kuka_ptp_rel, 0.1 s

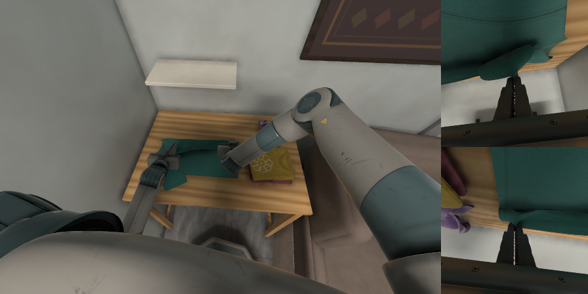R joints 81 -10 -145 87 -163 68 -41, 666 93 57, 82 14 -56, -17 99 0, 4. L joints -17 11 5 119 -3 -40 16, 547 365 80, 88 15 -44, -17 99 0, 3. Torso joints 828. Base. Head 14 54. Camera 124 20 763, 56 14 -81, 25 -97 0

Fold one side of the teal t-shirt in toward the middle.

R: PTP_REL {A1 0.31, A2 0.59, A3 1.09, A4 -0.31, A5 0.93, A6 -1.25, A7 -1.70}
R: GRIP(3.2)
L: PTP_REL {A1 1.81, A2 0.68, A3 -0.21, A4 0.06, A5 0.75, A6 -2.83, A7 -0.12}
L: GRIP(1.7)
